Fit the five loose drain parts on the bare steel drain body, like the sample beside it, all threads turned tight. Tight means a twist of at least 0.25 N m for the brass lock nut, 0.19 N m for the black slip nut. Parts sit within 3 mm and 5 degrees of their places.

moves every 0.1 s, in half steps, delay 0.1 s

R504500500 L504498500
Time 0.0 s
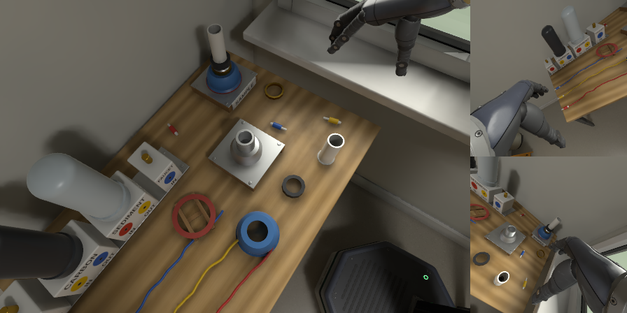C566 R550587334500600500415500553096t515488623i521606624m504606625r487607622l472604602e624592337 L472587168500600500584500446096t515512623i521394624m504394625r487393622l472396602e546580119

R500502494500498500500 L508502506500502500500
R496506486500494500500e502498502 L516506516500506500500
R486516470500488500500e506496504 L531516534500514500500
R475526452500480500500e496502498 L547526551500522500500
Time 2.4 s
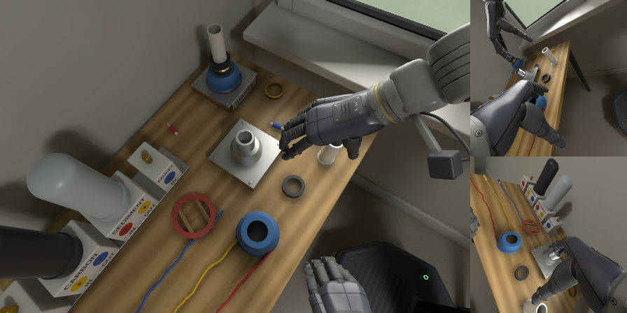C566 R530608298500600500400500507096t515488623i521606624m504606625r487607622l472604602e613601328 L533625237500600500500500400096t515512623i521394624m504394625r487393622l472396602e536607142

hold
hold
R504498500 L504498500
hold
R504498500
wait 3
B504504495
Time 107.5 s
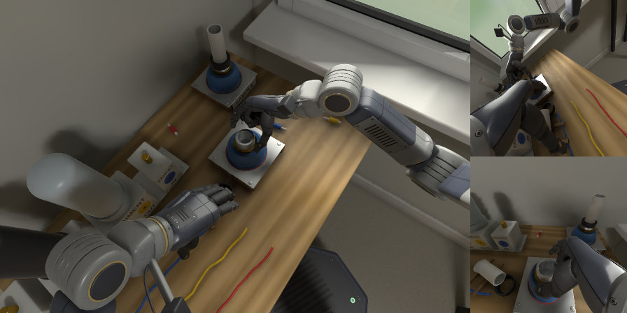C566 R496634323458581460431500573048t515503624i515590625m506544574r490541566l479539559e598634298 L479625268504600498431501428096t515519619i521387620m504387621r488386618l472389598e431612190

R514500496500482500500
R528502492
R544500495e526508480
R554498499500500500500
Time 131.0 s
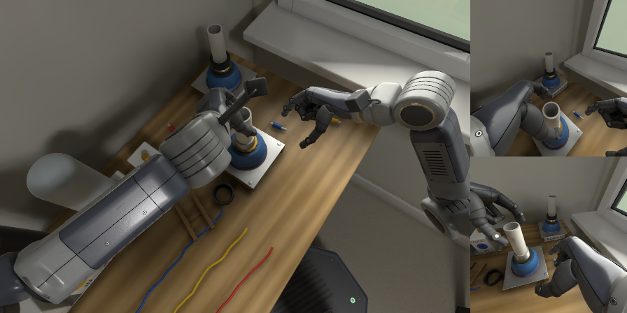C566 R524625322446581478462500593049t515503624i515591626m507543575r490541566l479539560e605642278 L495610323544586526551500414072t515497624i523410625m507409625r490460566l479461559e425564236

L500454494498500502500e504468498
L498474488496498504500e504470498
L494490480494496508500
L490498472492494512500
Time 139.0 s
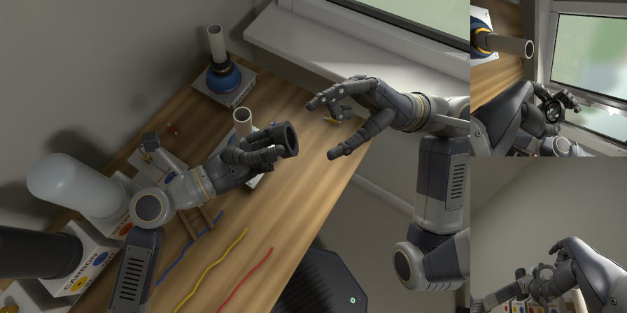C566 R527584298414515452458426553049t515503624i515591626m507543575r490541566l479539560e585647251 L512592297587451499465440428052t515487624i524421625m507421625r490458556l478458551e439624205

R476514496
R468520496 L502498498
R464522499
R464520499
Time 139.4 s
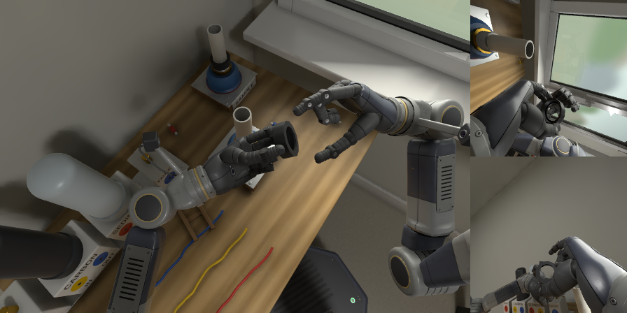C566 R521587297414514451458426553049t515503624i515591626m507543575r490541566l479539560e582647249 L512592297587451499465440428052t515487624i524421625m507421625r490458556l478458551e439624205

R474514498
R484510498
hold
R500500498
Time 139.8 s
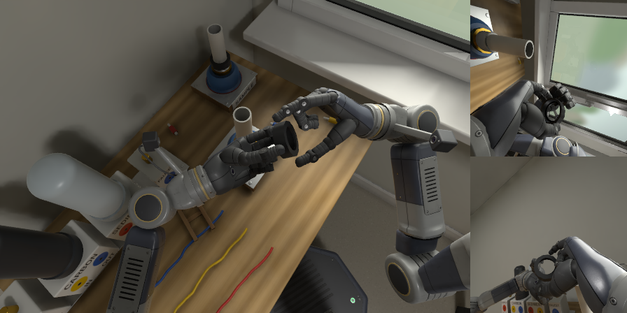C566 R516591297414514451458426553049t515503624i515591626m507543575r490541566l479539560e581647247 L512592297587451499465440428052t515487624i524421625m507421625r490458556l478458551e439624205

hold
Rt500508500i500493500
Rt500511500i500489500
R502500498t500511500i500489500
Rt500510500i500498500
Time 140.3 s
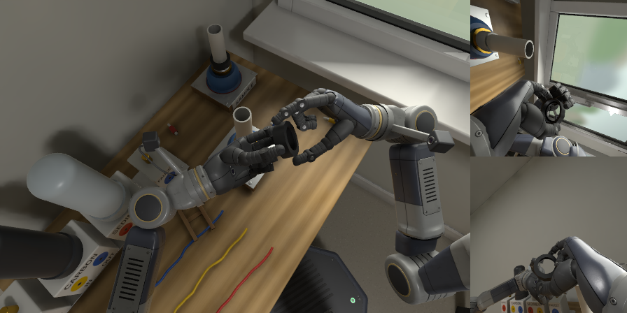C566 R516591297414514451458426553037t515511625i515584626m507543575r490541566l479539560e581647247 L512592297587451499465440428052t515487624i524421625m507421625r490458556l478458551e439624205

Rt501500500i500498500m500500499l500500499
Rt501503500i501493500m500500497r500500498l500500498
Rt500506499i501487499r500500497l501500497
Rt500507499i501488499m500500497
Rt500510499i501486499m500500497r500500497l501500497
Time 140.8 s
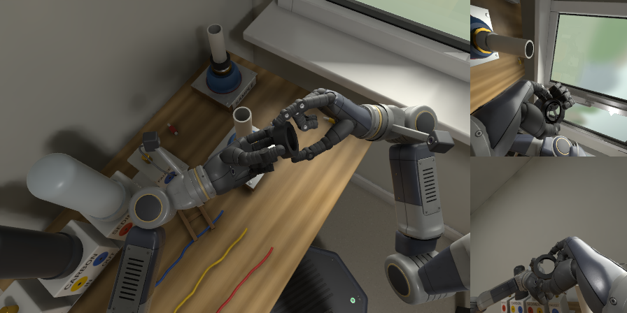C566 R516591297414514451458426553034t515514624i515582626m507543572r490540564l479539558e581647247 L513592297587451499465440428052t515487624i524421625m507421625r490458556l478458551e439624205

Rm500500497r500500497
Rm500500497l500500498
Rt501510499m500500497r500500497l500500498
Rm500500497l500500498
Lt501494500i500504500m500503500
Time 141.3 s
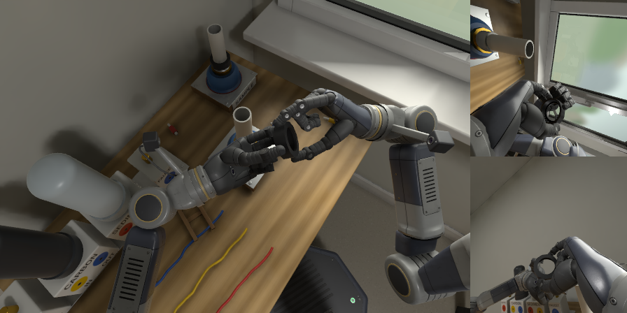C566 R516591297414514451458426553033t515514624i515582626m507543566r491540559l479539554e581647247 L512592297587451499465440428052t514487624i524421625m507421625r490458556l478458551e439624205

Rm500500497r499501498l500501498 Lt501500500i500501500m500501500
Lt500501500i500498500m500498500
Lt500503500i500497500m500497500
Rm500501499r500501498l500501499 Lt500504500i500496500m500496500
Lt500507500i500492500m500492500r500501502l500501502
Lt500507500i500492500m500492500r500503503l500502504
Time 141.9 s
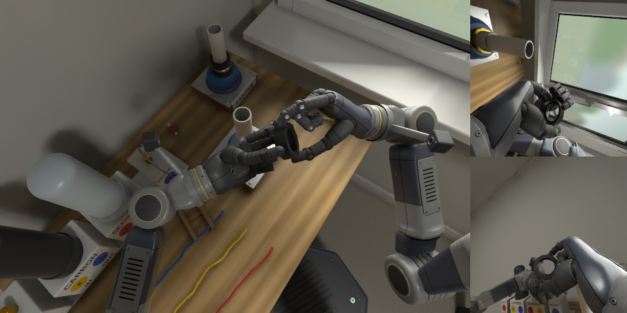C566 R516591297414514451458426553034t515513624i515581626m507544563r490542556l478541551e581647247 L512592297587451499465440428063t514492624i524415625m506415625r490458557l478459552e439624205

Lr500501506l500501503
Rt501511499i501489499r500502499l500501500 Lt501502500i500498500l501502503
Lr500501503l501502503
L498502498r500500502
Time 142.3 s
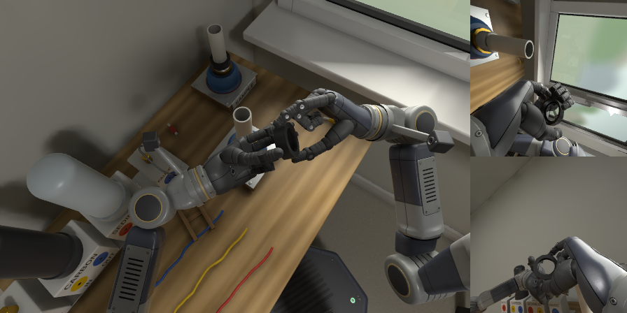C566 R516591297414514451458426553034t515513624i515581626m507544563r490543556l478542551e581647247 L512592297587451499465440428073t515497624i524410625m506410625r490460562l479461556e439624205

L488508498r500500502l500500502e500498496
R506494498 L472518496r500499503e502502488
R514486498 L458530495r500500502e506506482
R518482504500502496500 L458532493500498504500r500500502l500500501
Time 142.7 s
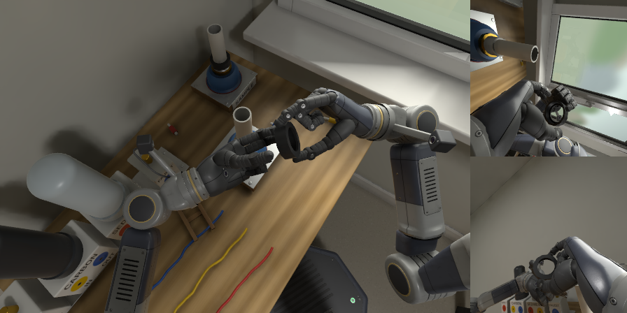C566 R517589297414514451458426553034t515513624i515581626m507544563r490543556l478542551e582647248 L506596297587451499465440428073t515497624i524410625m506410625r490460565l478461558e440625202

R518484514500502490500 L470524490498490512500
R510492522498502482500 L480520488494484520500
R496504528498504472500 L484522486494480524500l501499501
R487512534498504468500e591478593 L482526484494480526500
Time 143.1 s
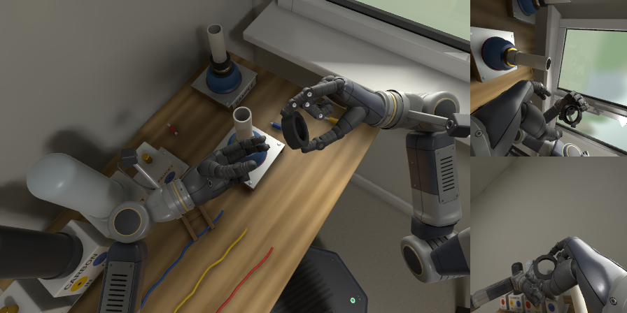C566 R518588302416525453449433554034t515513624i515581626m507544563r490543556l478542551e596647261 L501602295592462510481435427073t515497624i524410625m506410625r490460566l478461559e438622194

R481516536497504466500 L480528482494480526500
R481516538497506466500 L482528482492480526500
R481516538497506466500 L482528482492478526500e483456454
R481516538497506466500 L482528482494478526500e483452456
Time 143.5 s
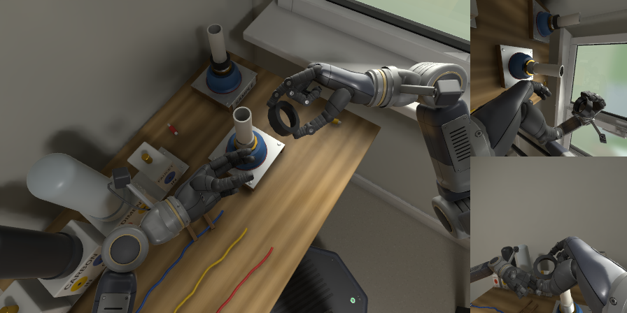C566 R514593311424545454435450558034t515513624i515581626m507544563r490543556l478542551e611638282 L496609292595482527507430429073t515497624i524410625m506410625r490460566l479461560e435614183

R481516538499506466500 L482528482494480526500
R481516538499506466500 L482528482492480526500
R481516538497506466500 L482530482492478526500
R481516536497506466500 L484530482494478526500
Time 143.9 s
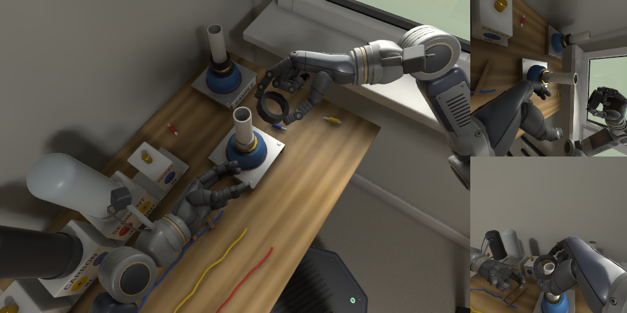C566 R510597320436563456427469561034t515513624i515581626m507544563r490543556l478542551e616625300 L492617290591502542532430436073t515497624i524410625m506410625r490460566l479461560e432603175

R479516536497506464500e495426576 L484528480494480526500
R479516538499506464500e487422572 L486524484494482524500
R479516538499504466500 L490516488496486518500
R482514532498504472500 L494510492498492510500
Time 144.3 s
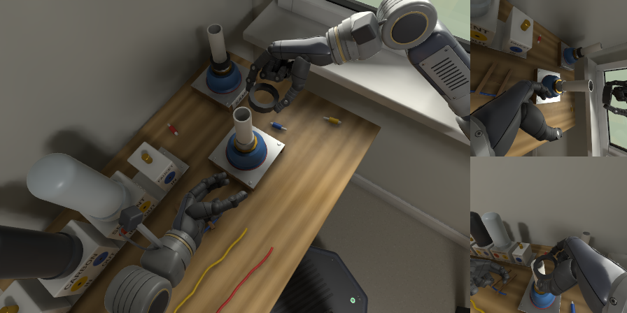C566 R506602329454577456424491564034t515513624i515581626m507544563r490543556l478542551e613609316 L488622287583518553551435443073t515497624i524410625m506410625r490460566l479461560e432599171

R486510524498504478500 Le502502500
R492506514500502486500
hold
hold
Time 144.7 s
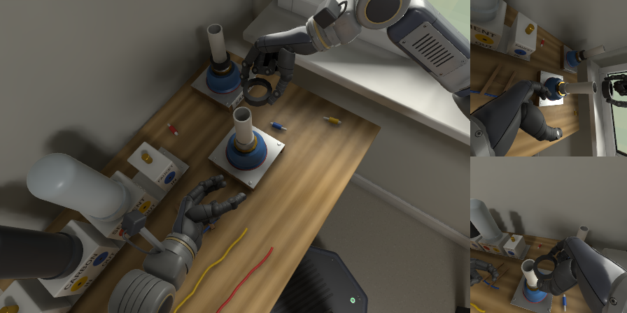C566 R504604333462581456424500565034t515513624i515581626m507544563r490543556l478542551e609603321 L488623287582520554553436444073t515497624i524410625m506410625r490460566l479461560e432599171

R504498498502502500500
hold
hold
hold
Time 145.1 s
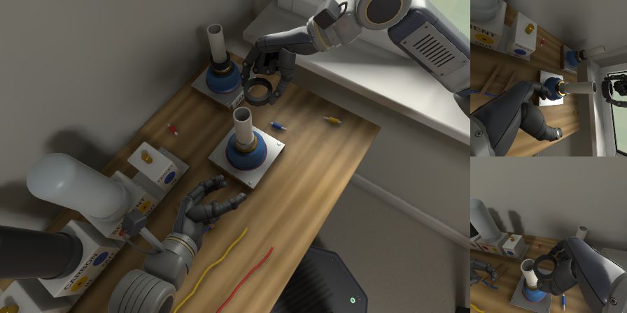C566 R505604333462582457425500566034t515513624i515581626m507544563r490543556l478542551e610603321 L488623287582520554553436444073t515497624i524410625m506410625r490460566l479461560e432599171

R494500488
R486500478
R473502466
R467504458
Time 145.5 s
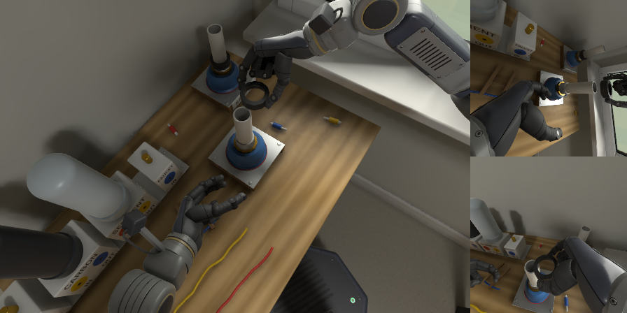C566 R501604329462582457425500566034t515513624i515581626m507544563r490543556l478542551e607603321 L488623287582520554553436444073t515497624i524410625m506410625r490460566l479461560e432599171

R471502462e482496508
R482502474e488496506
R492508486e496504500
R500516494e502510494
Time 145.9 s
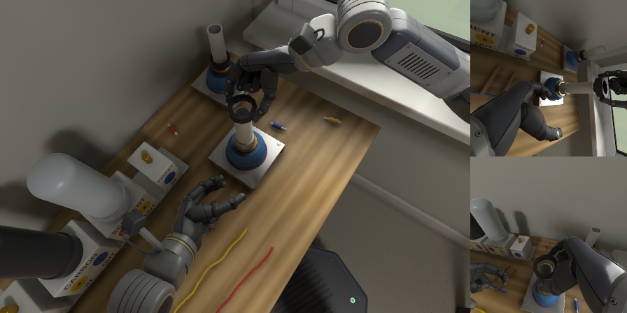C566 R496605323462582457425500566034t515513624i515581626m507544563r490543556l478542551e604603322 L488623287582520554553436444073t515497624i524410625m506410625r490460566l479461560e432599171

R504520498
R502518500
R502510500
R502502498t499511499
